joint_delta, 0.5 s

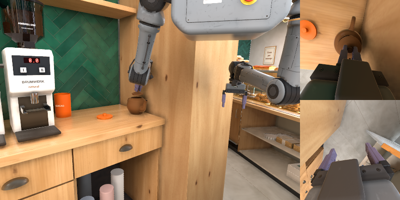R joints 4 0 -22 104 6 -107 16, 424 -112 132, 0 0 -100, 0 -100 0, 94. L joints 17 18 9 86 18 -91 26, 543 506 176, 19 28 -94, 83 -56 0, 19. Torso joints 676. Base. Camera -698 37 346, 94 29 -18, 29 -96 2

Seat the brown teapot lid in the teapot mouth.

L500497511490496511492481 B500500500
